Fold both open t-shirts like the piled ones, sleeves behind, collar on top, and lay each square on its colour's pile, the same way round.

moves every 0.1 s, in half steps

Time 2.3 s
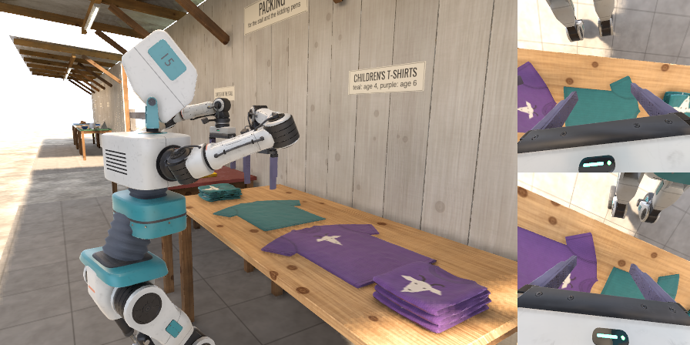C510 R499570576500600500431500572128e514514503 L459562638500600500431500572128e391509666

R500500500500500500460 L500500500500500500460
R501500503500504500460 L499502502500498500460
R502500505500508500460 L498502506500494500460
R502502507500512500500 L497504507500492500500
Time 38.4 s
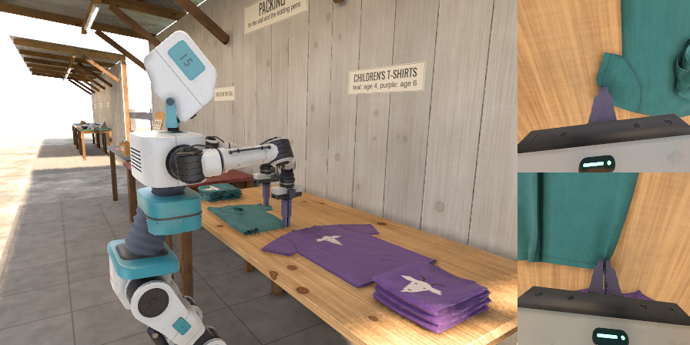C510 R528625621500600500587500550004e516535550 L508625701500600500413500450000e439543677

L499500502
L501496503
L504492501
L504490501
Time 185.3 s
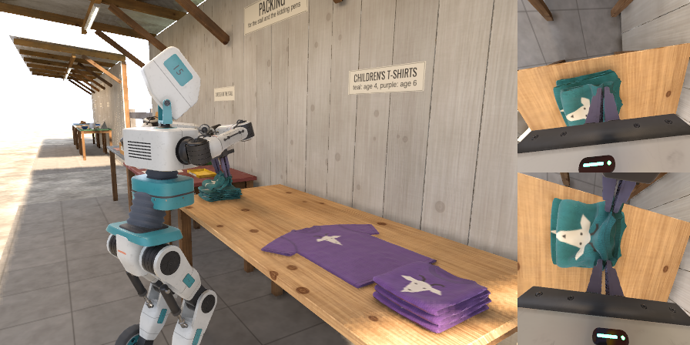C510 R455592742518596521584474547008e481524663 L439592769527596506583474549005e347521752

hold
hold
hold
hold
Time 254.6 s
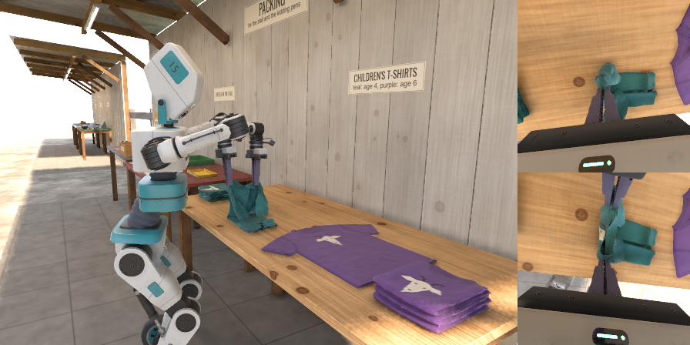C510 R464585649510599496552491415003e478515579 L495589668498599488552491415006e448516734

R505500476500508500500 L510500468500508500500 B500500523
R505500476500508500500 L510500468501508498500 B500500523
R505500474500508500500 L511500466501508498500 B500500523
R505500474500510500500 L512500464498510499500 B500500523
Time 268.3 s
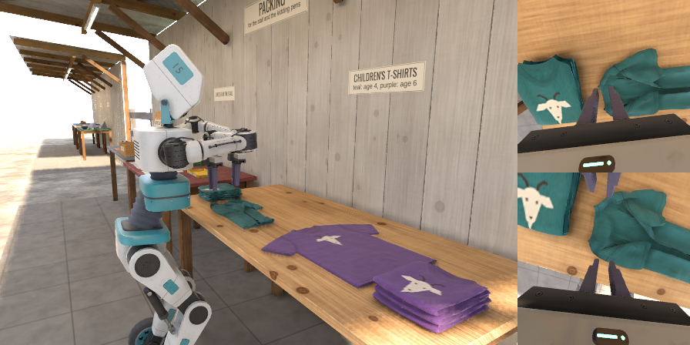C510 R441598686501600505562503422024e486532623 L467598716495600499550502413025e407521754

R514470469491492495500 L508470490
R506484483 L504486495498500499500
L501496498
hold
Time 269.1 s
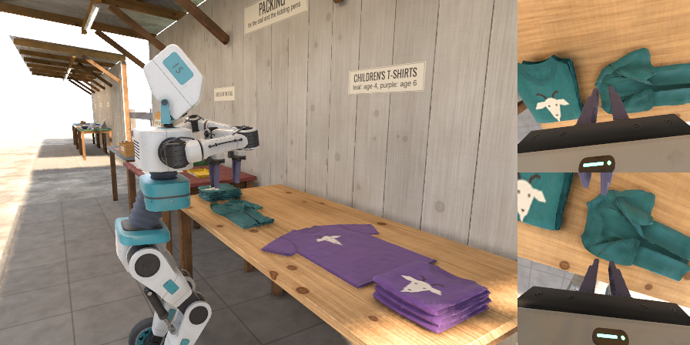C510 R444595680502600502565500424024e487529620 L467595713496600498549500413025e407519754

R519500473498494499500 L497500484501504496500
R524500466497494501500 L497502480501506498500
R528500459499494502500 L495502474501508498500
R534500455499492502500 L494502470501510498500
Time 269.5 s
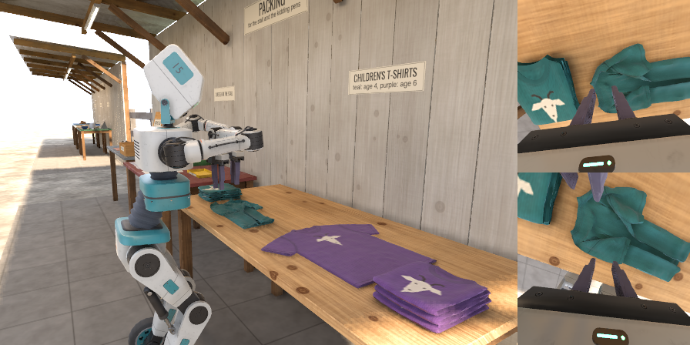C510 R450595672502600502569500427040e492529611 L467596708498600499544500410040e408518753

R539500453497488501500 L494502466501510496500
R543502448497488503500 L493504463501512498500
R546502447497488503500 L492504460501514498500
R550500448497486501500 L490506458501514498500
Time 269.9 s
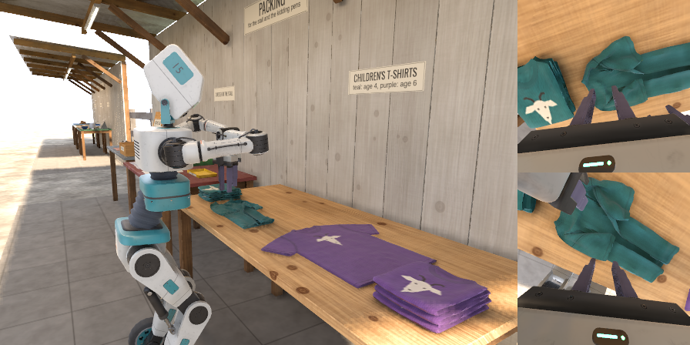C510 R460595661500600500575500434040e497531597 L465596699500600500535500406040e411518751

R550500448498484499500 L492508459501516498500
R549500450500484500500 L493508457498516499500
R551500451500484500500 L492508454498516499500
R555500450498482499500 L489512449500520500500
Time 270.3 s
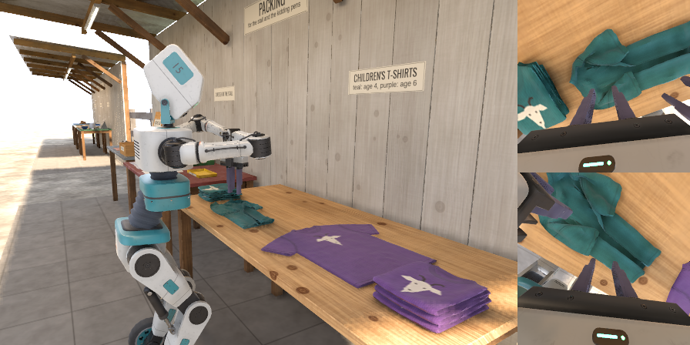C510 R472595650500600500583500445040e499533582 L463598689500600500523500403040e415518748

R562502449498480499500 L488516446500524500500e532500472
R568504451500480500500 L490522443498526499500e532502472
R572504452500478500500 L489526440497528501500
R573504455498476499500 L487530439497528501500
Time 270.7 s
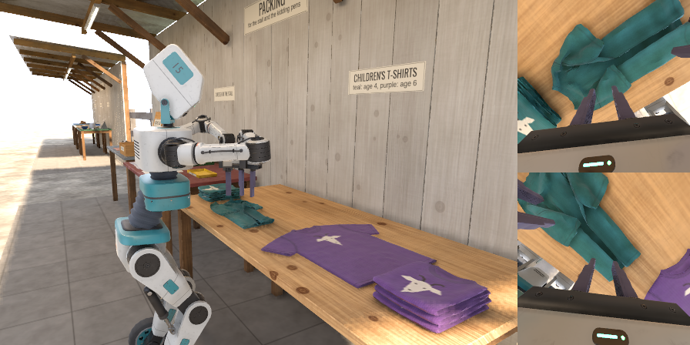C510 R487596639499600500591501459040e498535566 L461604676500600499502499400040e423519741

R572506457498476499500 L489530440498528499500
R568506462501476498500 L491530445498526499500
R561506468501476498500 L491532450497524501500
R552504475498478499500 L493530461497518501500
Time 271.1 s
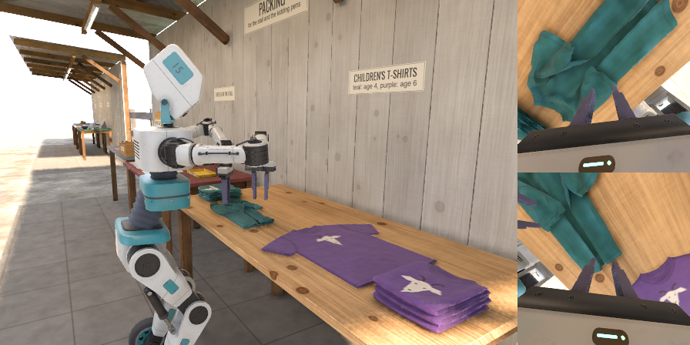C510 R501597631500600500597500477040e496537557 L458611664499600498482498402040e431523733

R544504480498482499500 L494526472498514499500
R535504488501484498500 L495524479498510499500
R528504489501486498500 L496522483497506501500
R523504491500488500500 L496518488497504501500
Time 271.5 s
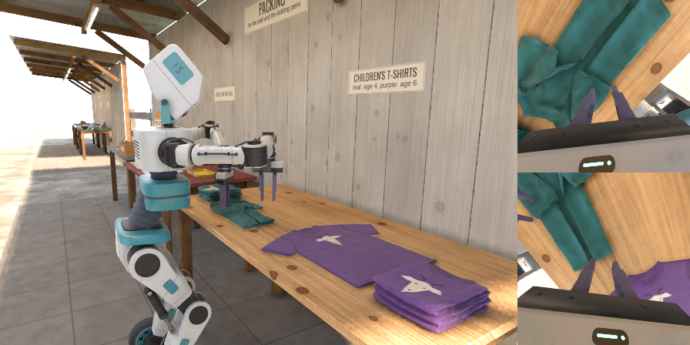C510 R509598628500600500599500488040e495538555 L457616660499600497476497403040e434526730

R517504496500490500500 L497516492498504499500
R513504499500492500500 L498514495498504499500
R509502499498494499500 L500512496
R506502500498494499500 L501510498498500499500
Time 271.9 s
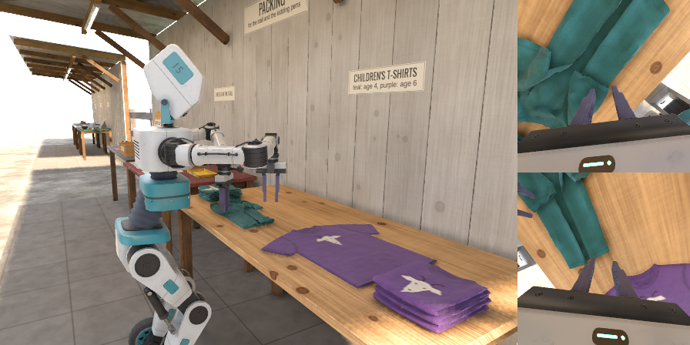C510 R511599627500600499600500495040e495538555 L457619659499600496474495404040e435529729

R504500501501496498500 L500508500
R502500501
hold
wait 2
L500502500
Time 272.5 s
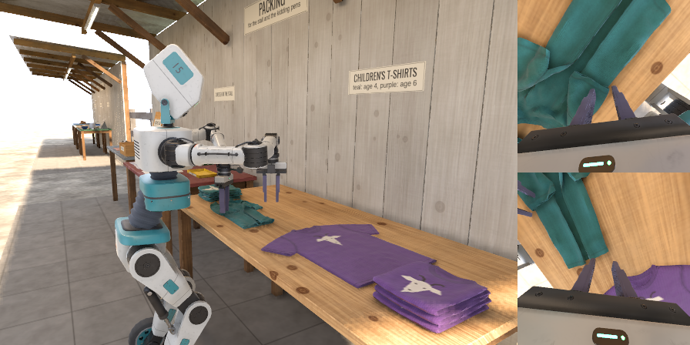C510 R512599627500600500600500496040e495538555 L457620659499600495474495404040e435529730

L500508500
L500512500
L501512498
L500512500
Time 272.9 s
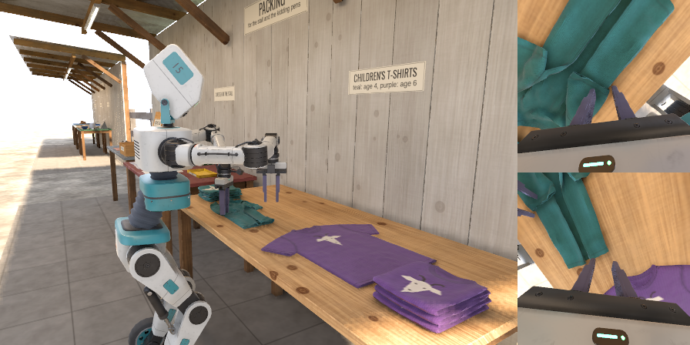C510 R512599627500600500600500496040e495538555 L457622658499600495474495404040e435530729

L500512500
L500510500
L498508499
hold
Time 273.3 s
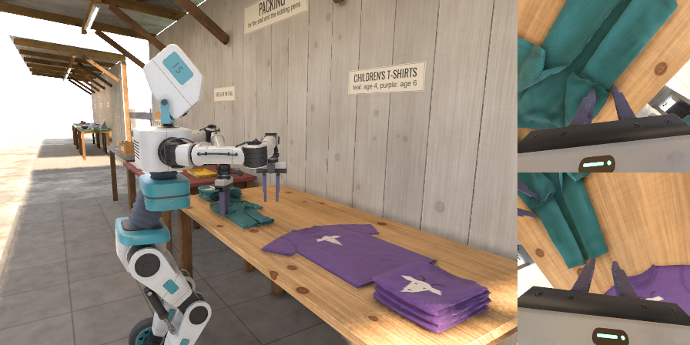C510 R512599627500600500600499496040e495538555 L457623659499600495474495404040e435531729

hold
hold
hold
L500504500
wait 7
L498504499499500502492
hold
hold
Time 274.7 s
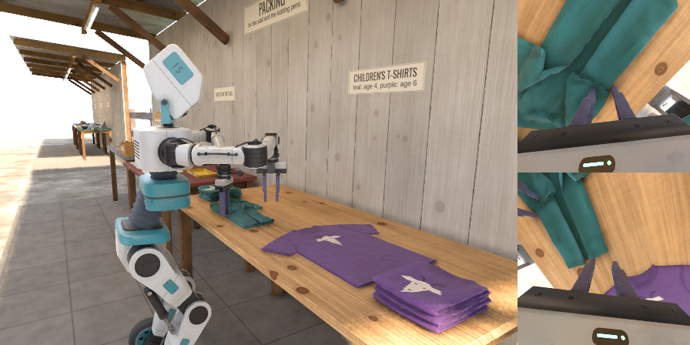C510 R512599627500600500600500496040e495538555 L457623659499600496474496404035e435531729

L498504499498500499492
L498502499498500499492
L498504499499502502492
L499504497499502502492
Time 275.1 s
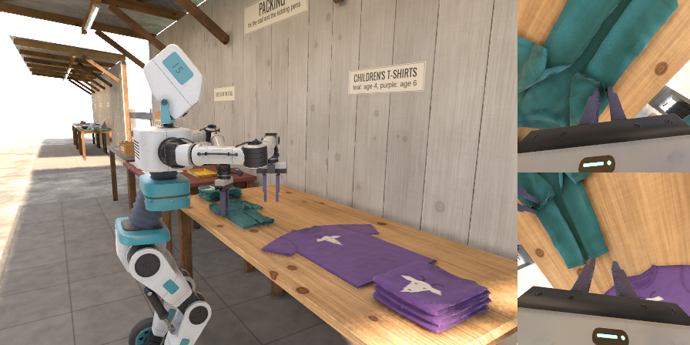C510 R512599627500600500600500496040e495538555 L457624659499600496474495404019e435531729

L499502497497500501492
hold
L498504499500500500495
hold
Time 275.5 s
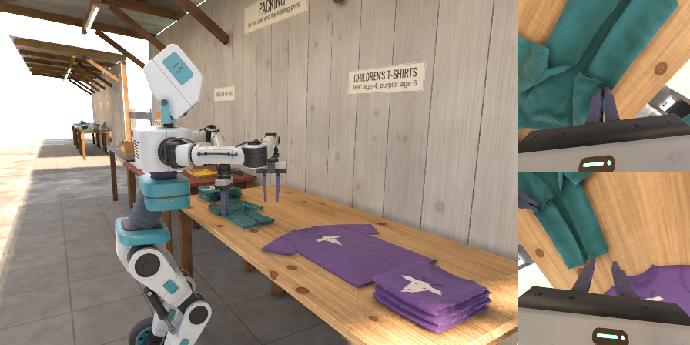C510 R512599627500600500600500496040e495538555 L457624659499600495474495404004e435532729

L498504499500500500497
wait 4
L499502497
hold
L498504499
hold
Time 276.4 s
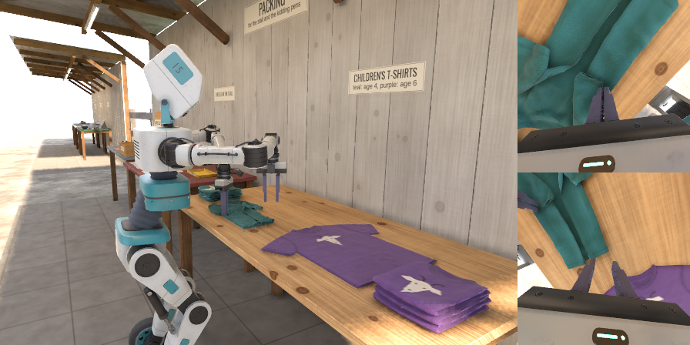C510 R512599627500600500600500496040e495538555 L457624659499600495474495404003e435531729

hold
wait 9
L500490500
L501480503499504502500
L502472505499506504500
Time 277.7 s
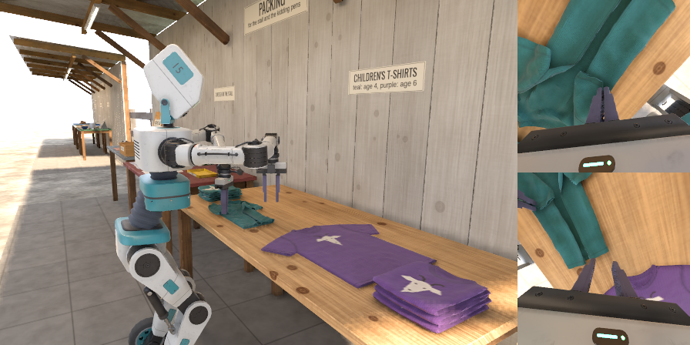C510 R512599627500600500600500496040e495538555 L457621659499600495472495404003e435531730

L505466510497506503500
L508464514497506503500
L508466514499508504500
L511470515497508503500
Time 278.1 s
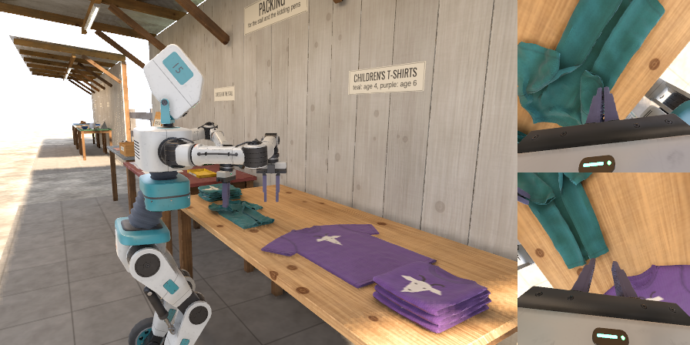C510 R512599627500600500600500496040e495538555 L459614661496600493468492406003e432528733

L513474518495508502500
L511478515494508504500
L508484512497506503500
hold
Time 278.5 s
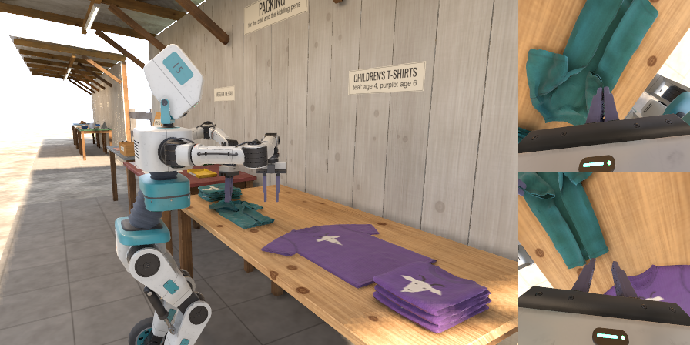C510 R512599627500600500600500496040e495538555 L461609665493599490463488408003e430527736

L501498503
hold
hold
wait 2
L502496505497504501500
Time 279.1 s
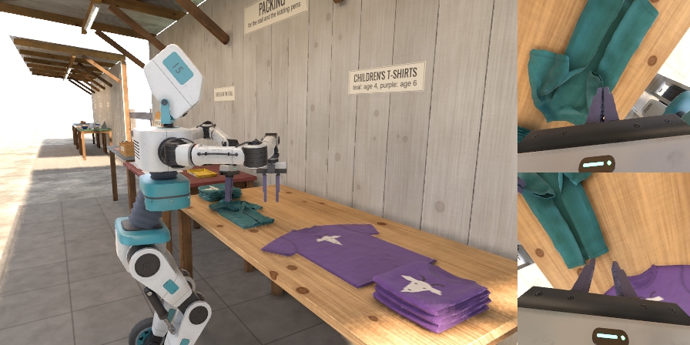C510 R512599627500600500600500496040e495538555 L461608665493599490462488408003e430527736

L506490513494508504500
L507486520492510505500
L510484525489510507500
L513482528488514508500
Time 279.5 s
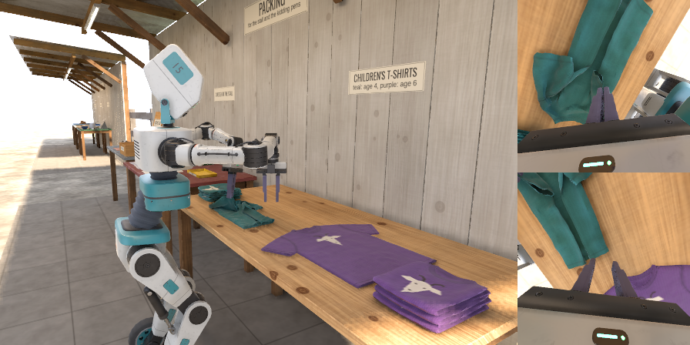C510 R512599627500600500600500496040e495538555 L463605670488598484456480413003e427529740

L515484534486516510500
L514492535484516509500
L516500536484516509500
L517508534485516511500
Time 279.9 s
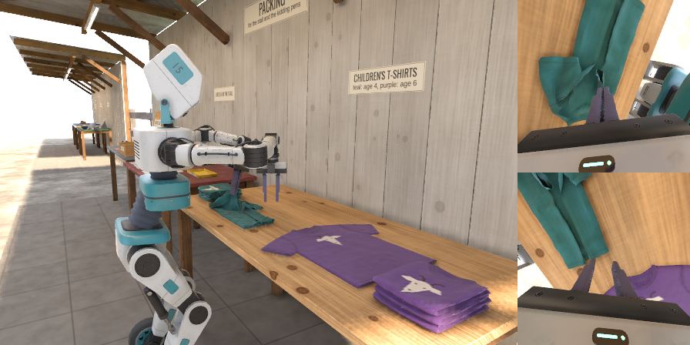C510 R512599627500600500600499496040e495538555 L467604678478594474448466422003e424533744

L518514532482516513500
L518518531482516513500
L518522531484516513500
L515526527484514513500
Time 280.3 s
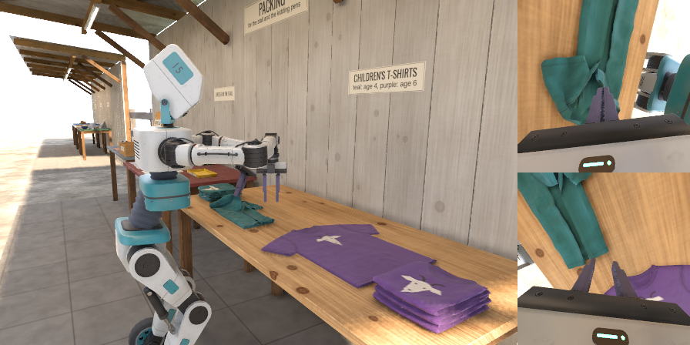C510 R512599627501600500600499496040e495538555 L471608685464587465444450434003e427541742

L514526525485512511500
L513528522485512511500
L513532518487510512500
L510532514489508511500
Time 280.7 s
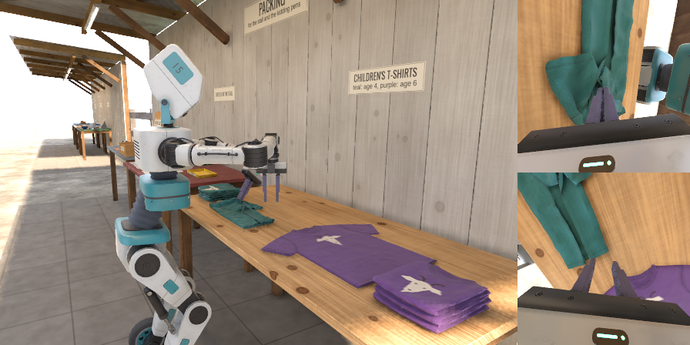C510 R512599627501600500600499496040e495538555 L473615689453578458444437445003e432548735

L508528512490506509500
L507522509493506508500
L504516506496504505500
L501510503497502501500
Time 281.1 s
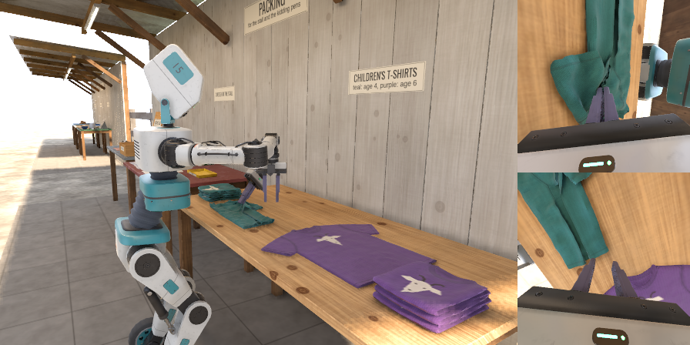C510 R512599627500600500600500496040e495538555 L474619691448573456446432451003e436553726

hold
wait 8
L500500500500500500517
hold
hold
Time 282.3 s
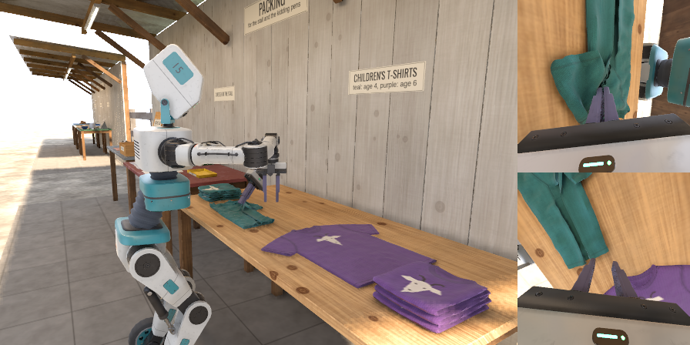C510 R512599627500600500600500496040e495538555 L474619691448573456445432451003e436554726

hold
hold
hold
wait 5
L502498505501500498500
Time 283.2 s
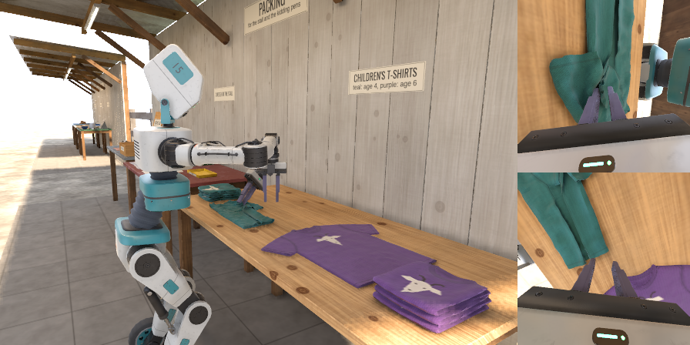C510 R512599627500600500600500496040e495538555 L474619691448573456445432451020e436554726

L505498510504500495500
L508496518505500491500
L509492521506502489500
L514488518508504486500
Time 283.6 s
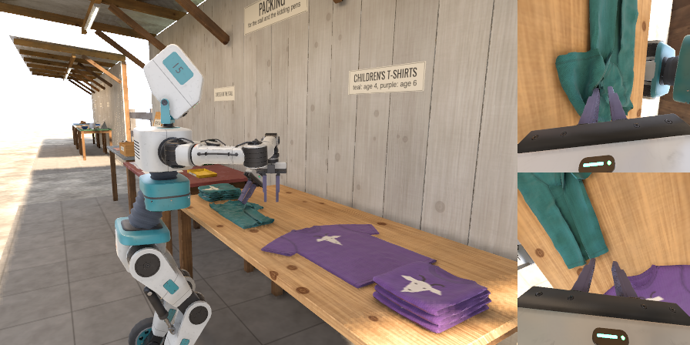C510 R512599627500600500600500496040e495538555 L476618695453579460440438449020e435551729

L518482515511506483500
L519474512512510479500
L519470507511512476500
L514478503508508484500
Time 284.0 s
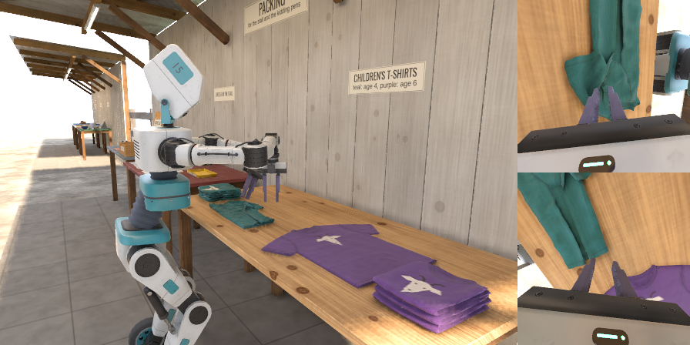C510 R512599627500600500600500496040e495538555 L480612697464588470428453449020e432544734

hold
hold
hold
L506488502504508491522
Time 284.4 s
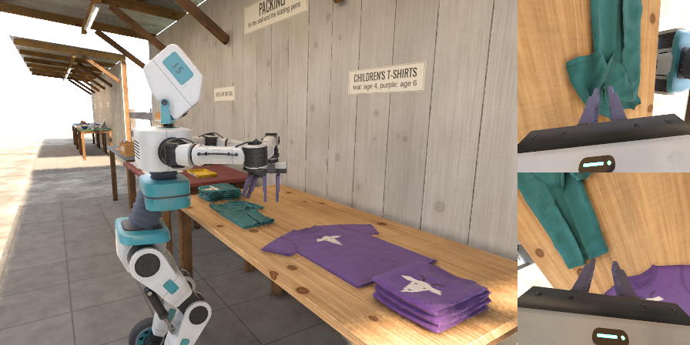C510 R512599627500600500600500496040e495538555 L481611697465589472426455449020e432543735

L516478504510518480500
L521480501511522476500
L523490500510522478500
L527500495509524482500
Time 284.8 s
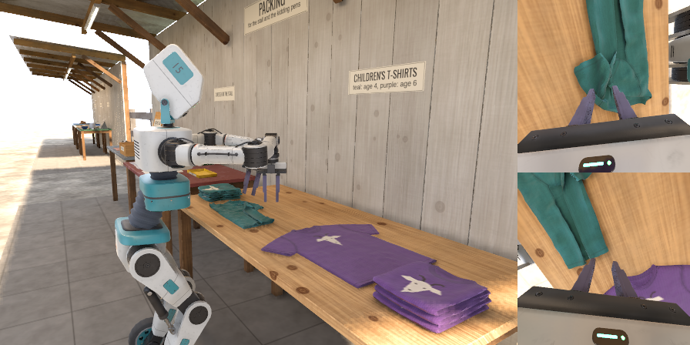C510 R512599627500600500600500496040e495538555 L486608698477596484412473460042e431538736

L533504487509526482500
L535508481510528485500e516490474
L536512479509528486500e521490467
L534514479508526486500
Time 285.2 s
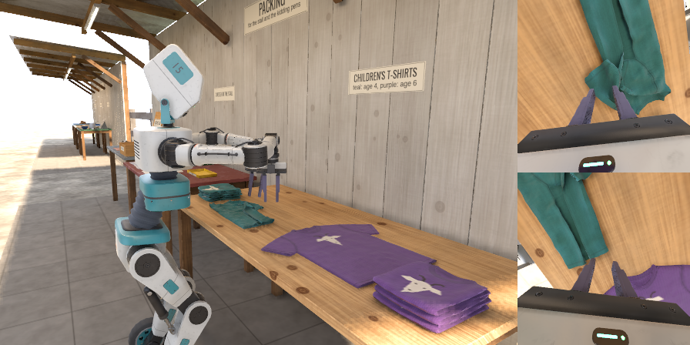C510 R512599627500600500600500496040e495538555 L494610693486599495403486479042e435536730

L531516482507524488500
L522520487505520491500
L515524493503514493500
L510526495500510494500
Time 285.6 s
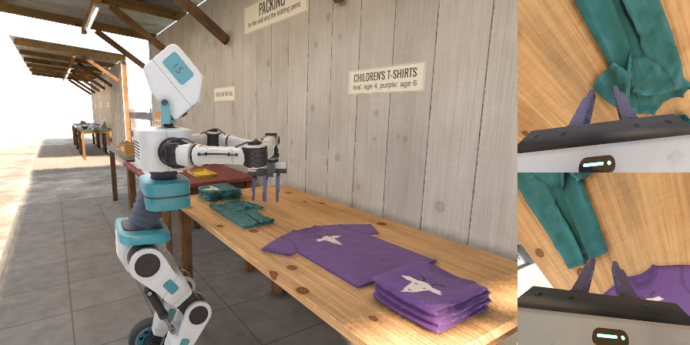C510 R512599627500600500600500496040e495538555 L498615691493600500401493492042e437537726

L505530498500508494500
L503528499500504496500
L502522501499502497500
L502512501
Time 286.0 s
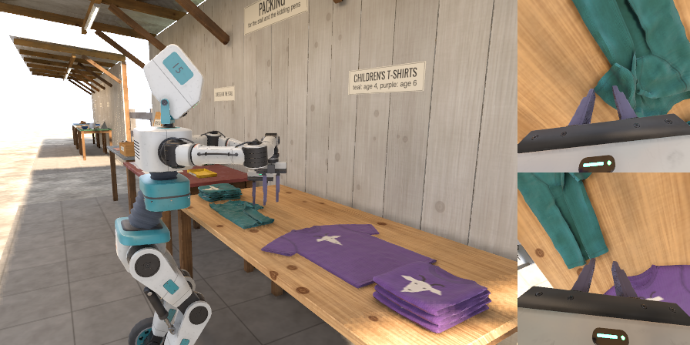C510 R512599627500600500600500496040e495538555 L499620691495600500400495495042e437540727

hold
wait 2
L502502501
L504510500
L506516500
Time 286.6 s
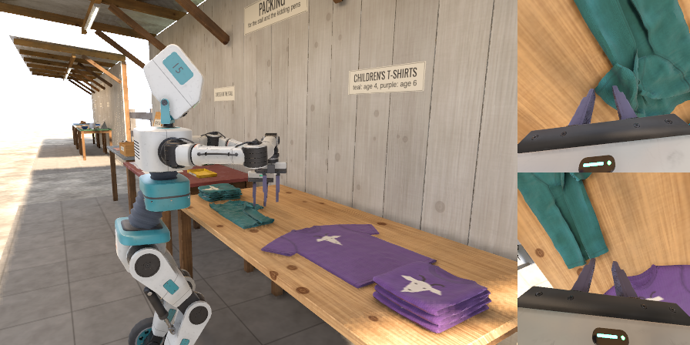C510 R512599627500600500600500496040e495538555 L499622691495600499400495495042e437541727

L506516500
L506516500
L506516500
L504512500
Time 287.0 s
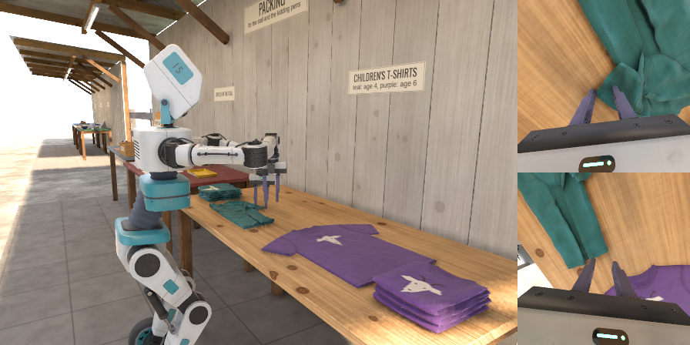C510 R512599627500600500600499496040e495538555 L501625691495600500400495495042e438543725

L502510501
L502508501
hold
L502506501
hold
hold
L502504501
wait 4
L502506501
hold
hold
hold
L502506501500500500492
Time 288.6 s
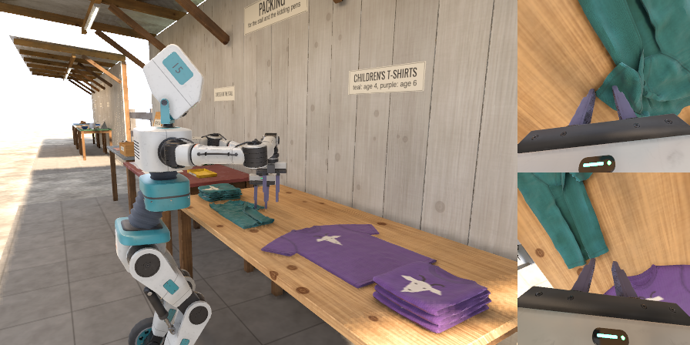C510 R512599627501600500600499496040e495538555 L501625691495600500400495495042e438543725

L502504501
hold
hold
L500504500500500500492
